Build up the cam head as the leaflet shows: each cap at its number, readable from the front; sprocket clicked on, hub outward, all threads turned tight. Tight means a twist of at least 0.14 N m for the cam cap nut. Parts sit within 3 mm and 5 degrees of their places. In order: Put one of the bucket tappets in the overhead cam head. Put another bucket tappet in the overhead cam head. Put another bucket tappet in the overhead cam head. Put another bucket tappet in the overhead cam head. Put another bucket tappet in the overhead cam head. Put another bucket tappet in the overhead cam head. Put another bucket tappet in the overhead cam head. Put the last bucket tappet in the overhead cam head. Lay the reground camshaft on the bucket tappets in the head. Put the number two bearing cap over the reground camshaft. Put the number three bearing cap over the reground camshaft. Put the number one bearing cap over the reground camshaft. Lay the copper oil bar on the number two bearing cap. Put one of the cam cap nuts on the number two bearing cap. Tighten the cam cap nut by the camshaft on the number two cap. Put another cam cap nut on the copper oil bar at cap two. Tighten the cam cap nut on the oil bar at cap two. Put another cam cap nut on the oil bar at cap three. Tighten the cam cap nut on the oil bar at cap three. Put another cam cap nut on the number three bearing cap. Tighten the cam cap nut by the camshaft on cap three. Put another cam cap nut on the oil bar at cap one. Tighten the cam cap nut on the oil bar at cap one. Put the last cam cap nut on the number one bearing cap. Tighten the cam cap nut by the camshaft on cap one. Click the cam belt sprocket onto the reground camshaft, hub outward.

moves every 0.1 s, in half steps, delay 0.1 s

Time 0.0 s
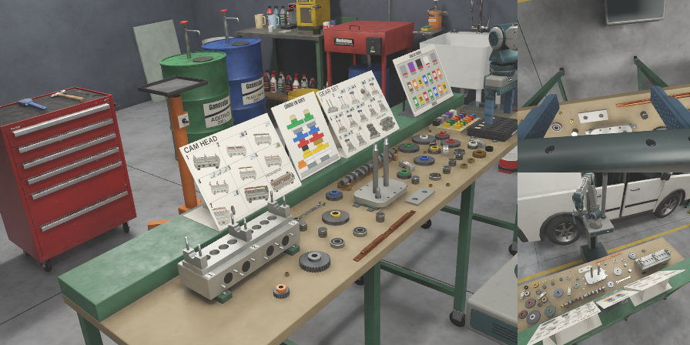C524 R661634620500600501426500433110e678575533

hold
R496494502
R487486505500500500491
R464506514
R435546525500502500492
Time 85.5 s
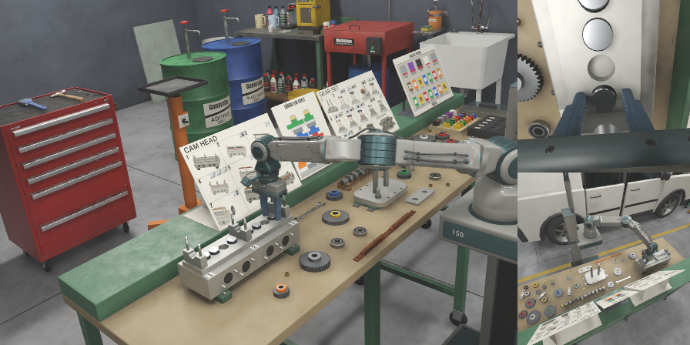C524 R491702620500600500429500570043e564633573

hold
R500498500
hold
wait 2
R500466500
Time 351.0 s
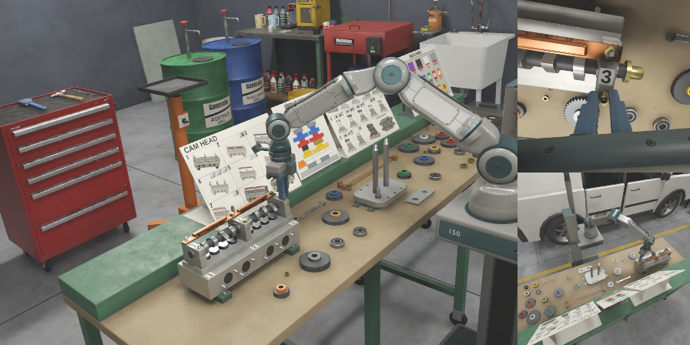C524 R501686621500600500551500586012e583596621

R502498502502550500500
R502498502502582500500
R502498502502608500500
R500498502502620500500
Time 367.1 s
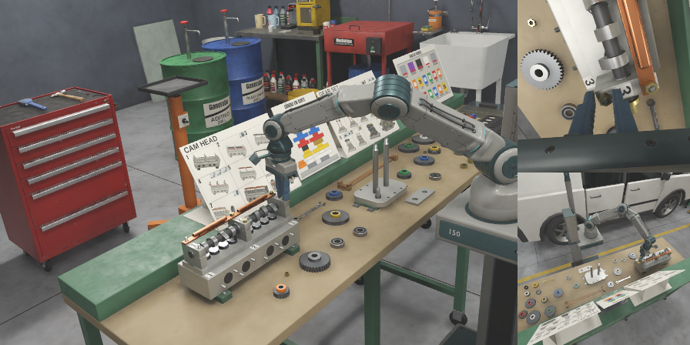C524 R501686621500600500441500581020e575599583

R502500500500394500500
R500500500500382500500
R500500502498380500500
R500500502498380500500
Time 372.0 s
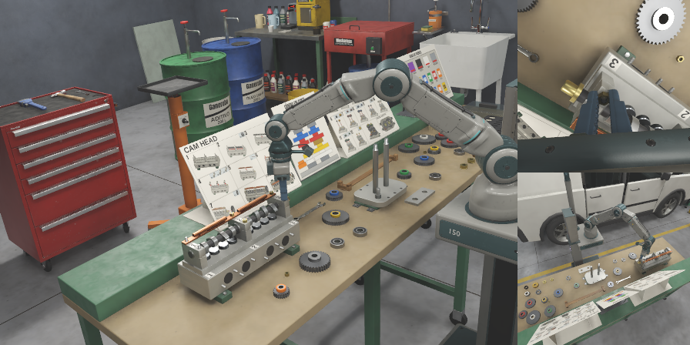C524 R502687621500600500474500403012e579594598

R498500498500612500500
R498498498500612500500
R498498498500614500500
R498498498500614500500
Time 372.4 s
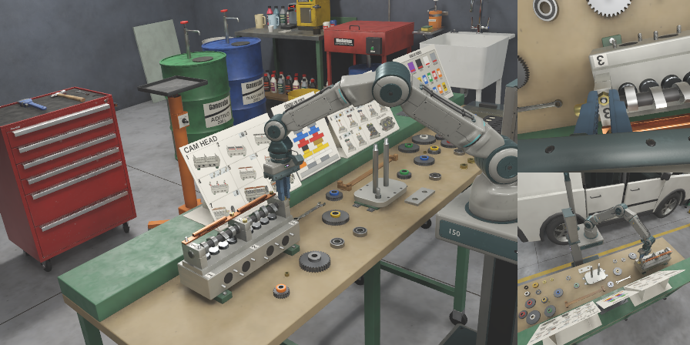C524 R501687621500600500412500453012e577595592

R498498498502610500500
R498498498502590500500
R498498498500570500500
R498498498500558500500
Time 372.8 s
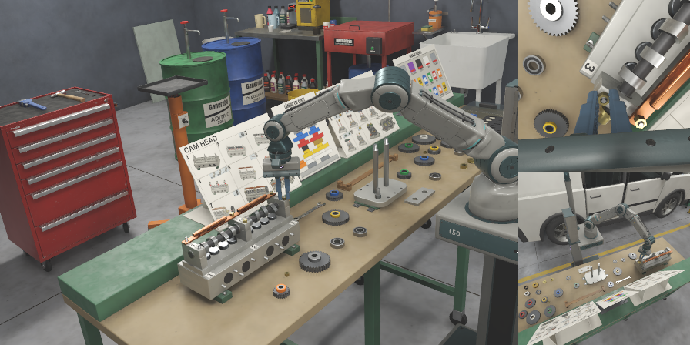C524 R501687621500600500402500522012e576597587

R498498498500554500500
R498498498500552500500
R498498496500552502500
R498498496500552500500
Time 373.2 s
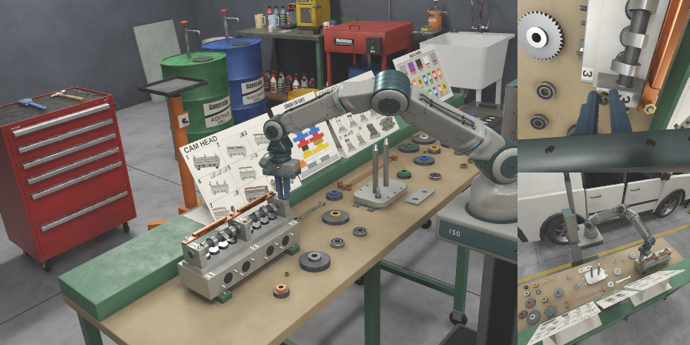C524 R501687621500600500419500558012e575598584

R498498496500548500500
R498498496500532500500
hold
hold
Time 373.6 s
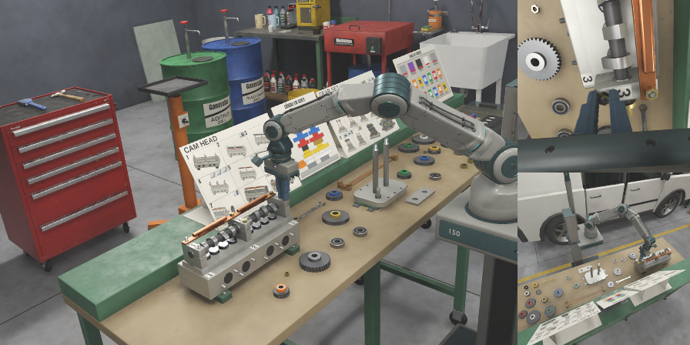C524 R501687622500600500438500578012e575599583

hold
R500500498500500500510
R500500500
hold
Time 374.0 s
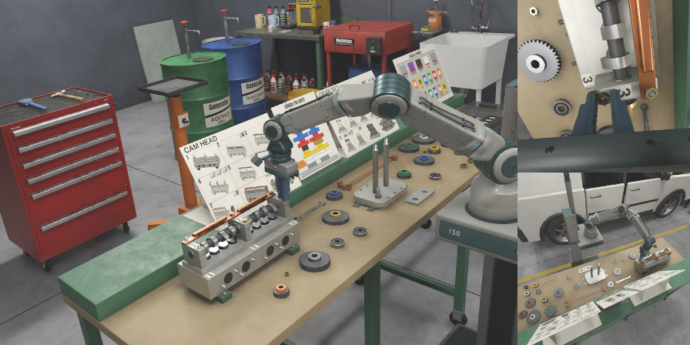C524 R501687621500600500438500578022e575599582

hold
R502500504
hold
hold
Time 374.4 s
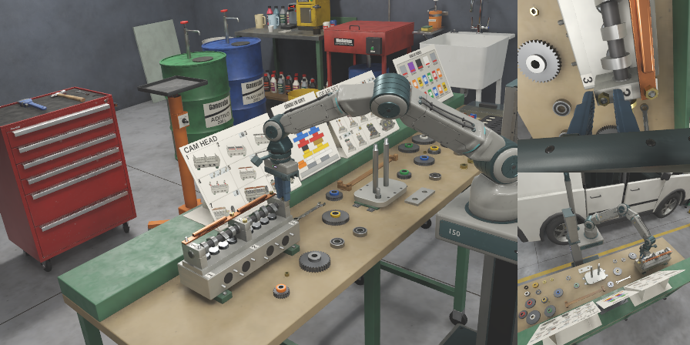C524 R501687622500600500438500578022e574599583

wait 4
R500500498
hold
R500500498
R500500498
hold
R500496500
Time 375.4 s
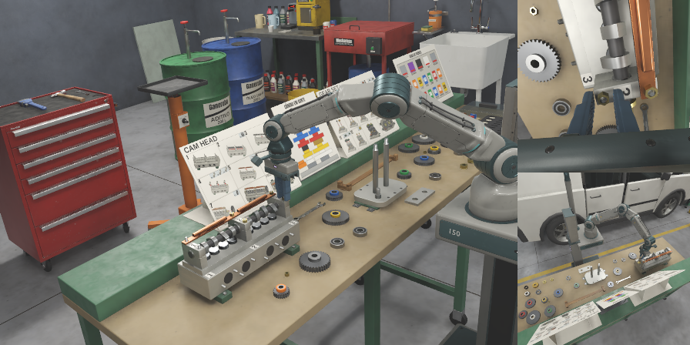C524 R501687621500600500438500578022e575599583

R504474504500498500500
R511452511500494500500
R531460531500486500500
R554486556500474500500
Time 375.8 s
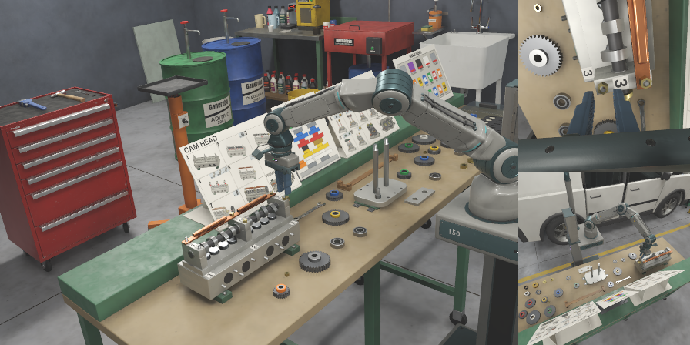C524 R504680624500600501434500575022e577595584

R579508585500460500500
R599514605500450500500
R603516608498448500500
R596516599498452500503
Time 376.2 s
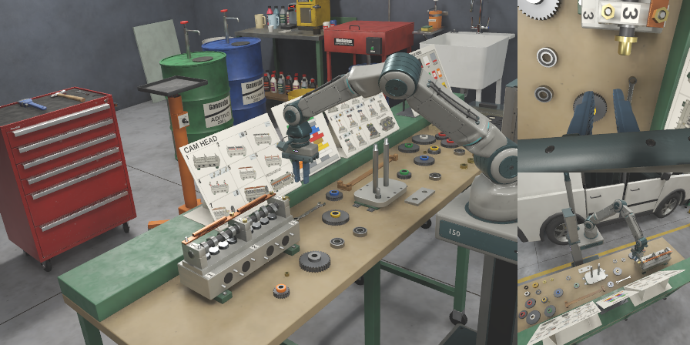C524 R523683644500600500413500550022e585587594

R588518594500454500500
R589516592500454500500
R590516594500454500500
R590516594500454500500
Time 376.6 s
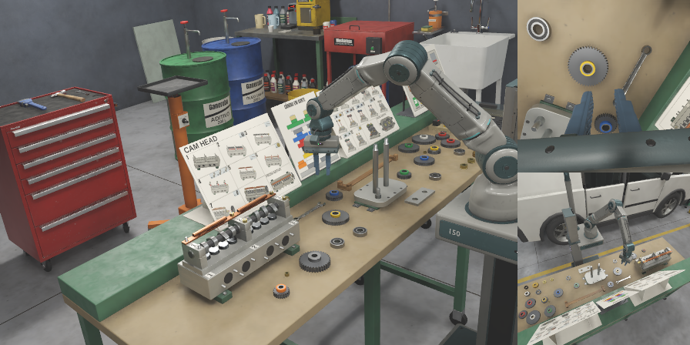C524 R541686664500600500402500519025e591583607

R589516592500456500500
R585514588500458500500
R569512572500464500500
R549508550500474500500
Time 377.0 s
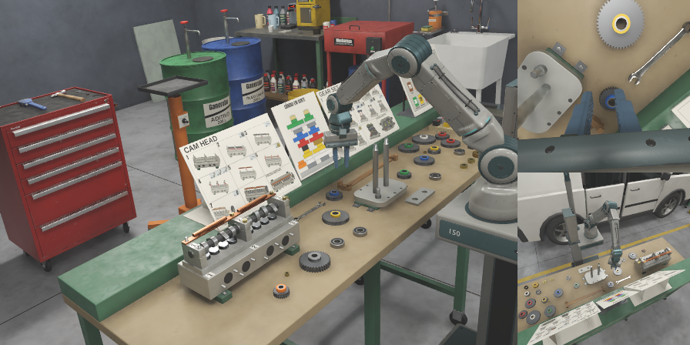C524 R558689682500600500401500489025e597582620

R525504525
hold
hold
hold
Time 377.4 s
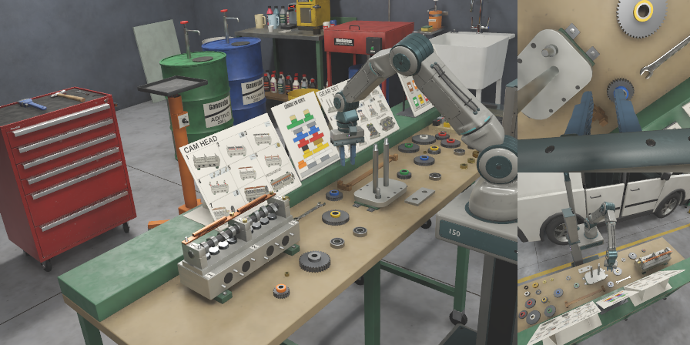C524 R561690685500600500401500484025e598582622

B496500500
B485500500
B470500501
B456500502
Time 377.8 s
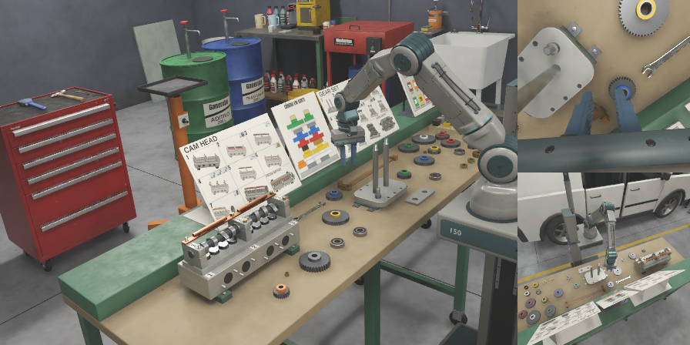C524 R564690688500600500401500484025e602582626

B446500502
R502500500500498500500 B441500503
R500500500 B442500503
B449500503
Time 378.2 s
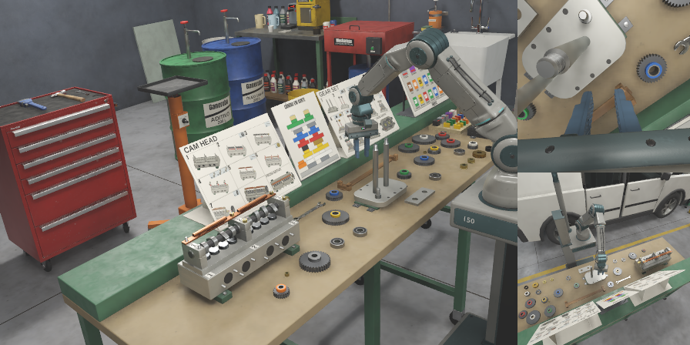C524 R581690705500600500402500482025e618582642

B461500503
B477500502
hold
hold
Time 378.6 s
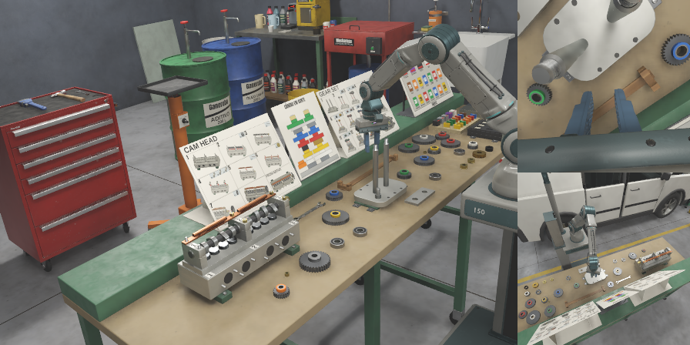C524 R588690712500600500402500482025e626582650

hold
hold
hold
hold
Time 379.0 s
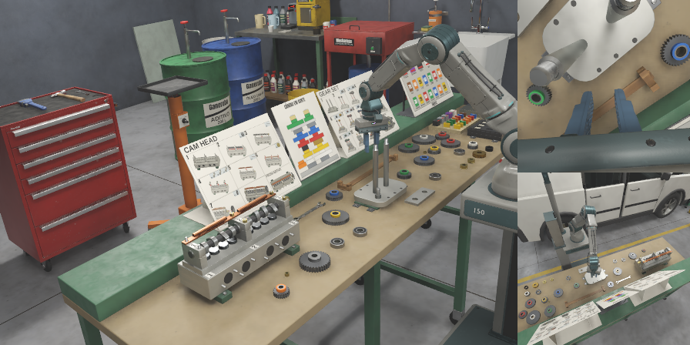C524 R588690712500600500402500482025e626582650

R520506520500490500500
R543514545500478500500
R569522574500466500500
R579528587500458500500
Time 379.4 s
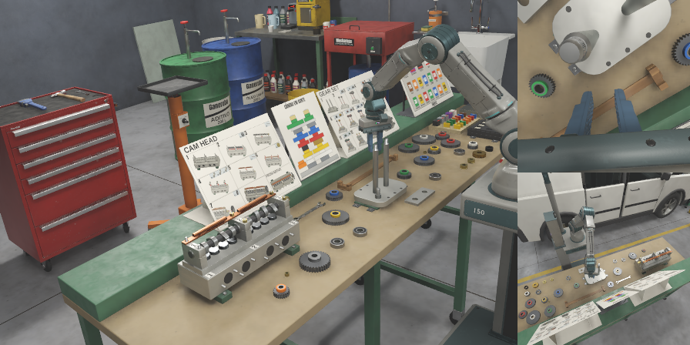C524 R595692720500600500405500468025e628583656

R588530596500454500500
R590530596500454500500
R590530598500454502500
R590530596500454502500
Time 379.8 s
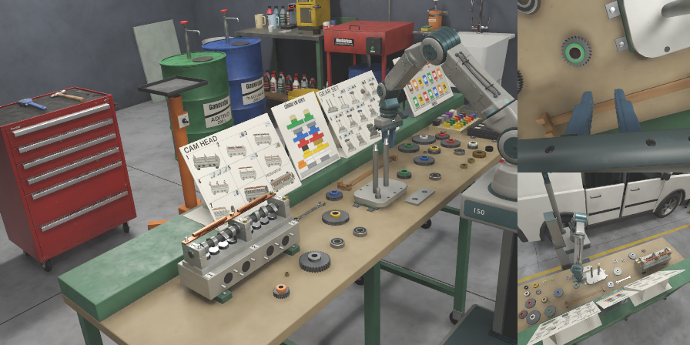C524 R613699740500600500421500439025e636589673

R590530596500454500500
R590530596502454500500
R588532596502454500500
R590530596502454500500
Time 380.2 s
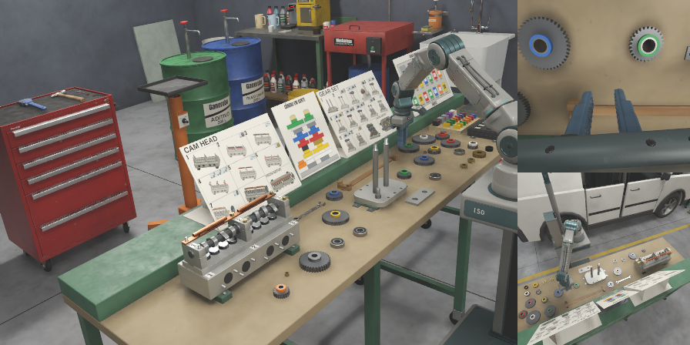C524 R632705761500600500445500416025e647599689

R590530596500454500500
R590530596500454500500
R590532596502454500500
R585534590502456500500
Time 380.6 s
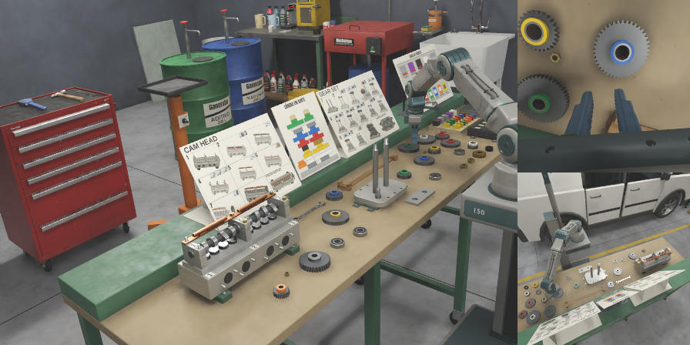C524 R650712781500600499476500403025e660615703

R561534565502468500500
R532532536500482500500
R509518513
R502506502502498500500
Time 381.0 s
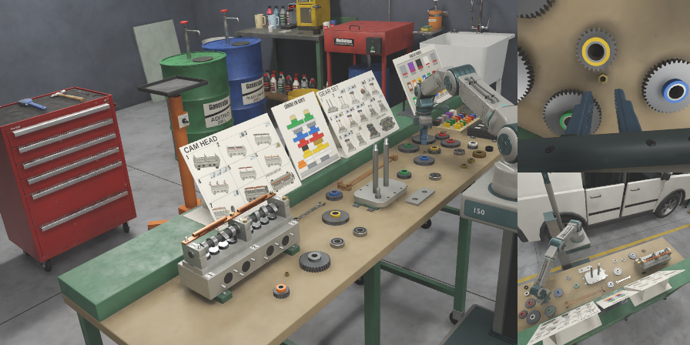C524 R659718791500600499492499400025e666628709

hold
hold
hold
hold
R502522498
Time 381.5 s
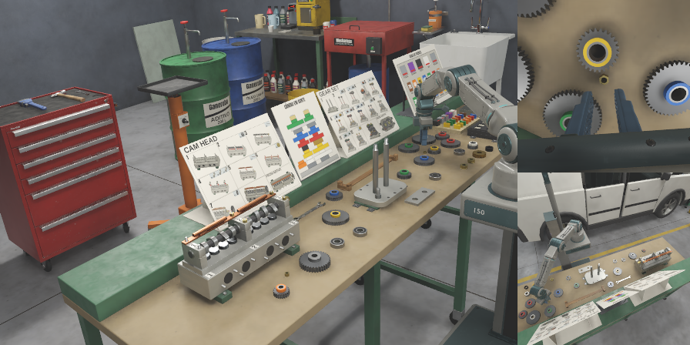C524 R659718791500600500492500400025e666627709

R504544496500498500500
R504554496
R502542500
R500524500
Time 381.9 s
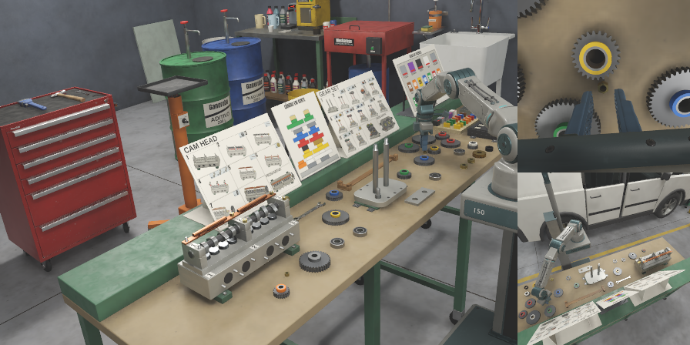C524 R660726790500600500493500400025e667633710

hold
hold
R500498500500500500475
hold
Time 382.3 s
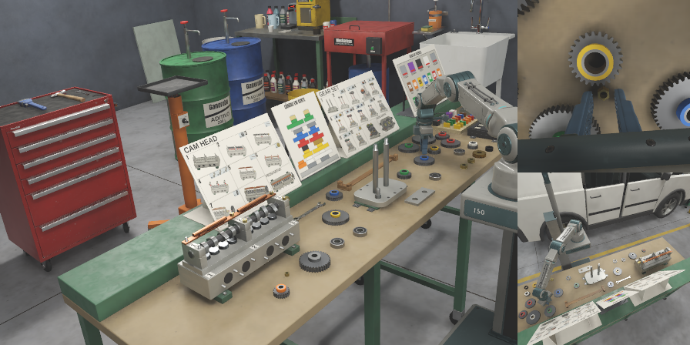C524 R660728790500600500493500400025e667633710

hold
hold
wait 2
R500470498
R496440496500498500500
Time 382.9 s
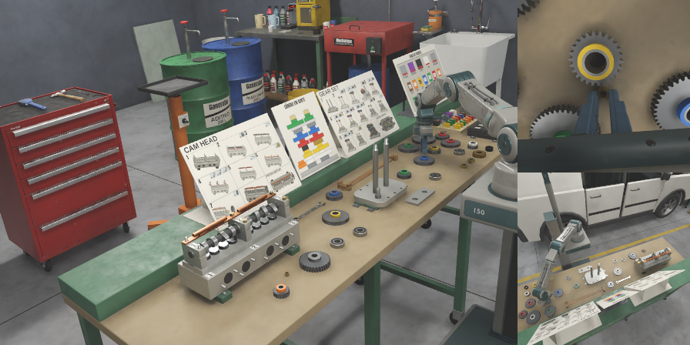C524 R660727790500600500493500400012e667632710

R480416482500492500500
R460416463500484500500
R438424443500474500500
R422436425498468500500
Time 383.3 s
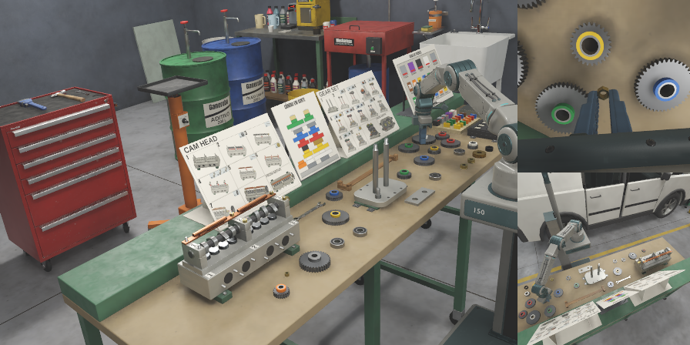C524 R654711785500600501501501400012e663615703

R414444418498464500500
R412444418498464500500
R414444418500464500500
R412444418500464500500
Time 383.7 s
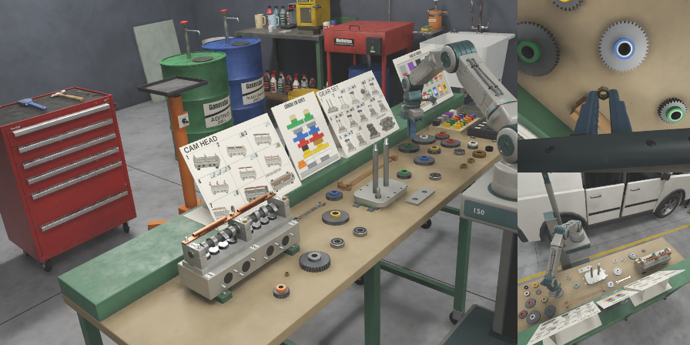C524 R636699768500600500526500403012e656597691

R412444418498464500500
R414444418498464500500
R414444418498464500500
R414444418500464500500
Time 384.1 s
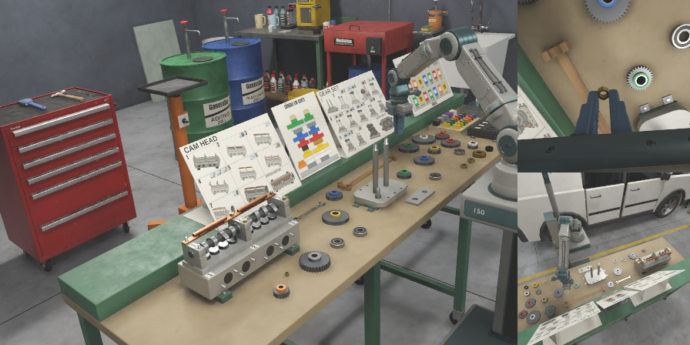C524 R619688751500600500550500414012e651586679

R414446418500464500500
R418448423498466500500
R434458439498472500500
R452470457500480500500
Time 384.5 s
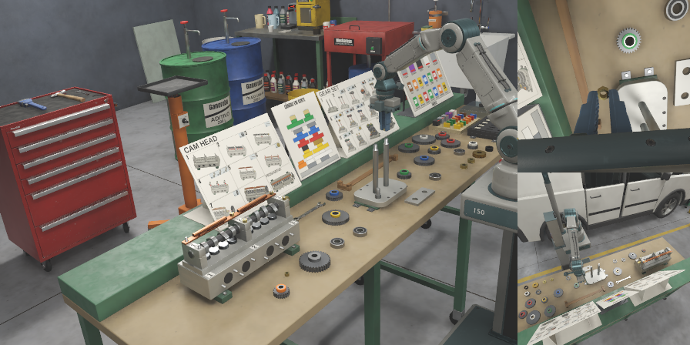C524 R601676734500600500570500429012e648580669

R476484477
hold
hold
hold
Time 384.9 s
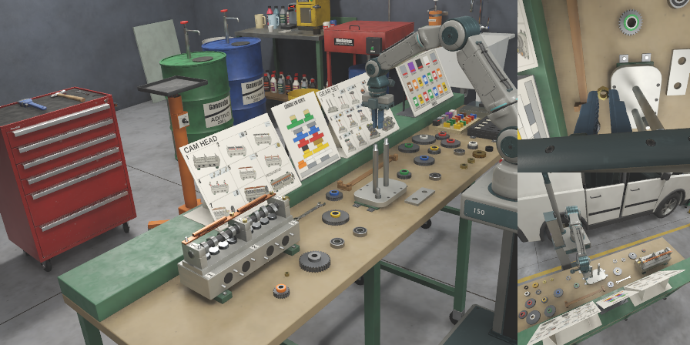C524 R597673730500600500575500434012e647579667

hold
hold
B502500500
B507500500
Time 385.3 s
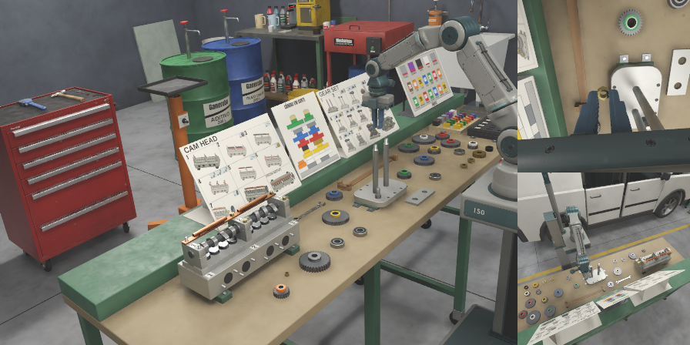C524 R597674730500600500575500433012e647579667

B516500500
B525500500
B533500499
B541500499
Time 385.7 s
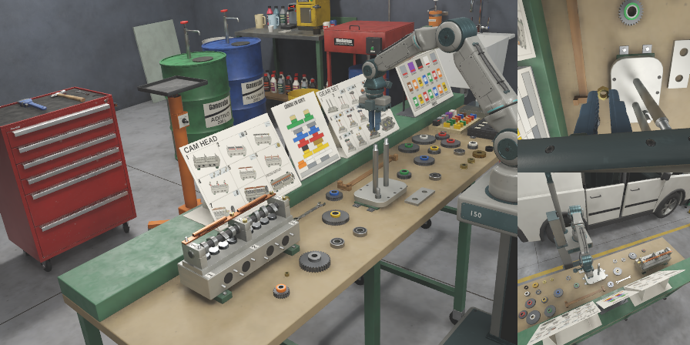C524 R591674724500600500575500433012e641579661

B548500499
B555500499
B560500499
B565500498
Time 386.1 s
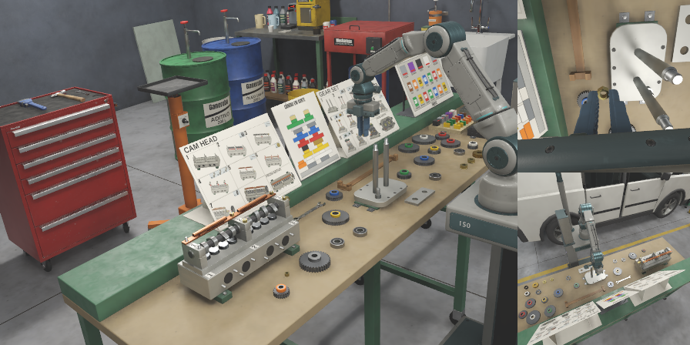C524 R576674708500600500575500433012e625579645

B568500498
B572500498
B573500499
B574500499
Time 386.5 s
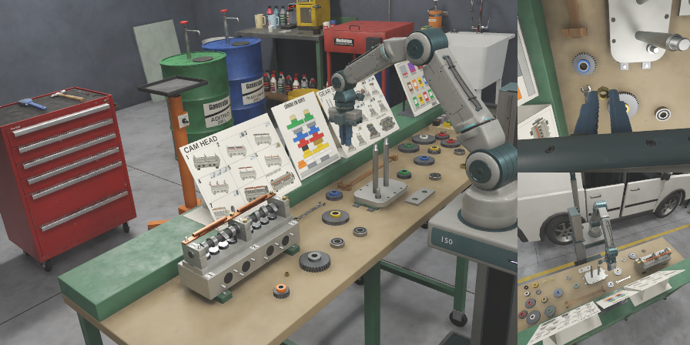C524 R555674687500600500574500433012e605579624

B574500499
B573500499
B570500499
B567500499
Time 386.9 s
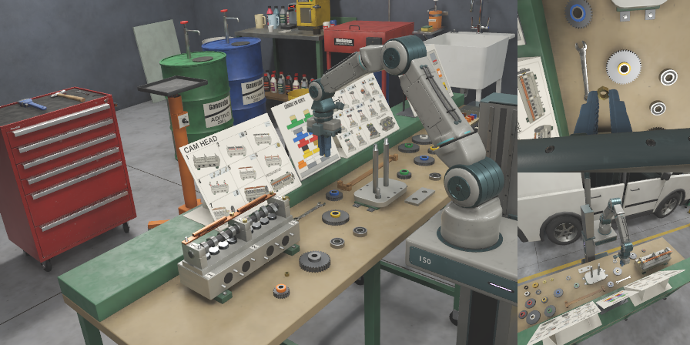C524 R534674666500600500574500433012e584579602

B563500498
B557500498
B551500499
B544500499
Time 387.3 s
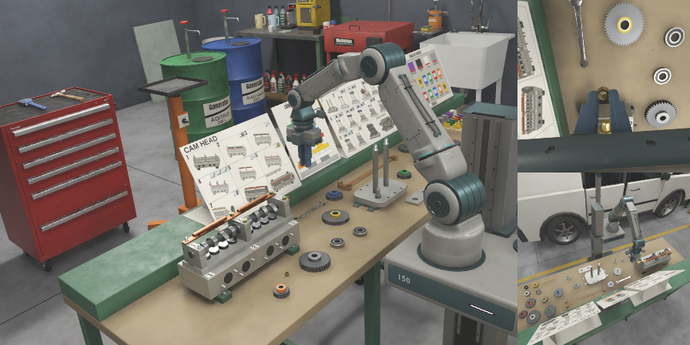C524 R518674649500600500574500433012e567579585

B537500500
B529500500
B521500500
B512500500
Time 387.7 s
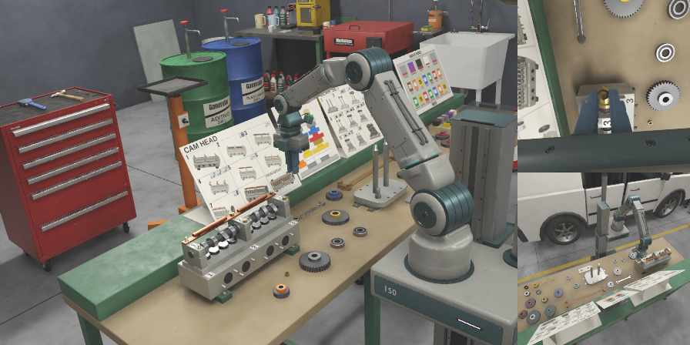C524 R509674640500600501574500432012e558579576

hold
hold
hold
hold
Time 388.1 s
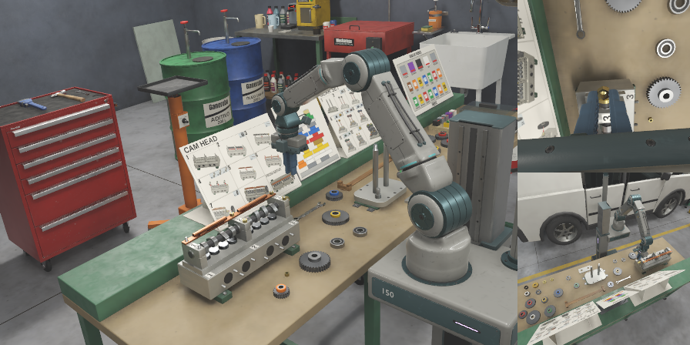C524 R508674639500600500574500432012e557579575

hold
hold
R476500477500490500500
R447500452500478500500
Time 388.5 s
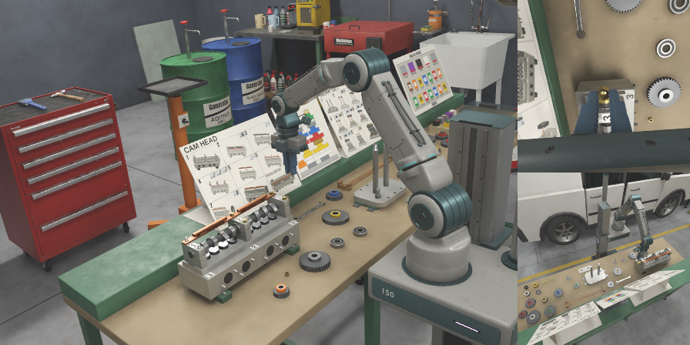C524 R507674638500600500575500434012e557579575

R418500425500466500500
R403500411500460500500
R396500404500458500500
R394500402500456500500
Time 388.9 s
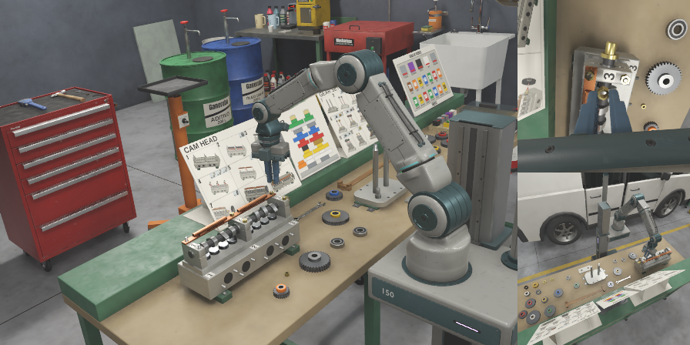C524 R488674620500600501590500457012e550579569

R394500402500456500500
R396500402500456500500
R396500404500458500500
R396500404500458500500
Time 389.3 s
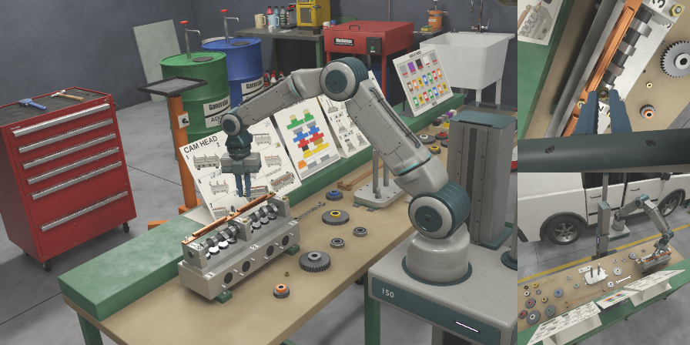C524 R466674600501600501599500487012e540582564

R394500404498456502500
R394500402498456502500
R396502404500456500500
R399502407500458500500
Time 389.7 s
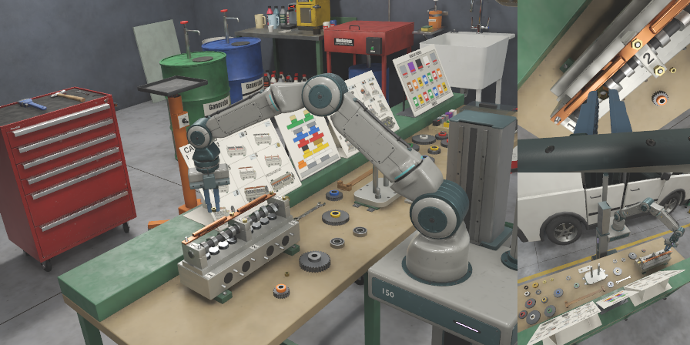C524 R445674579501600500598499519012e526591559

R418502423500466502500
R443500446500476502500
R471498473500488502500
hold
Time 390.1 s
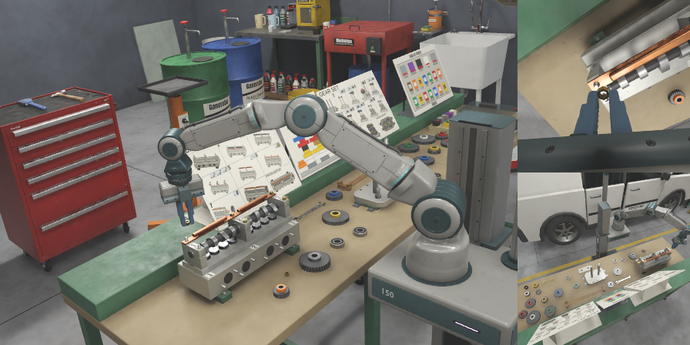C524 R432674567500600500593500537012e517599554

R500500500500500500500
hold
R500504500
R497522494
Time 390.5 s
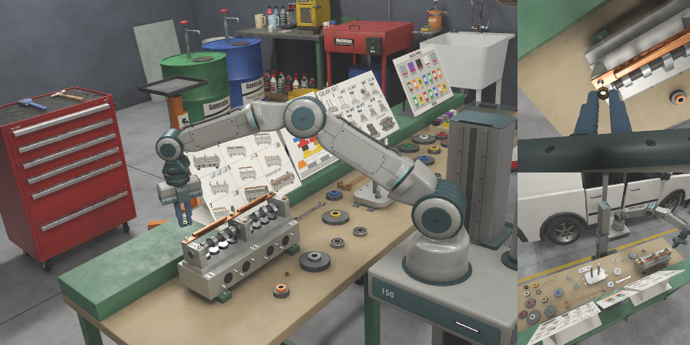C524 R432674567500600500593500537012e517599554

R495542489
R497544490
R498534496
R502524500
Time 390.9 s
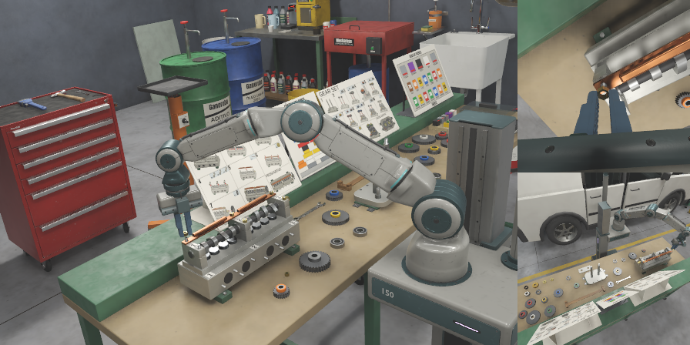C524 R431682565500600500593500537012e516602554

R500520500
R500510500
hold
hold
R498504500500524500500
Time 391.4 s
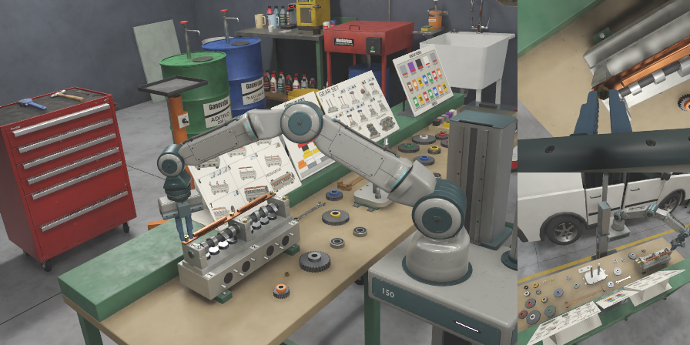C524 R431684565500600500593500537012e515602554

R496502500500550500500
R496500500500580500500
R494500499500604500500
R494500501500616500500
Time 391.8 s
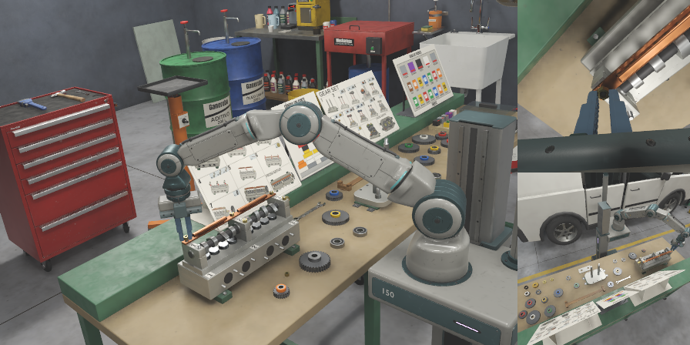C524 R430684565500600500600500495012e514602551

R494500501502616500500
R494500503502616500500
R494500503502616500500
R496500504500616500500
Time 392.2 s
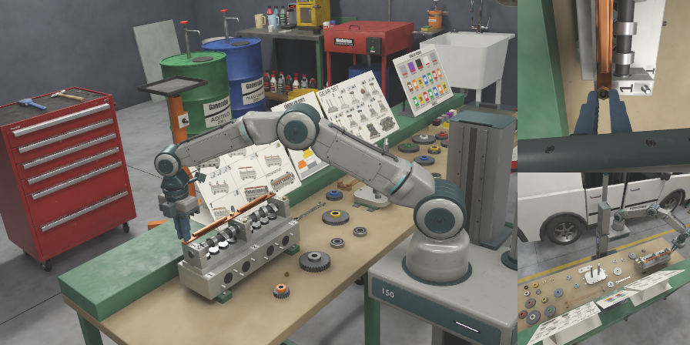C524 R429684566500600500563500422012e512603546

R496500504500616502500
R498500504502616500500
R500500504500618500500
R500500504500618500500
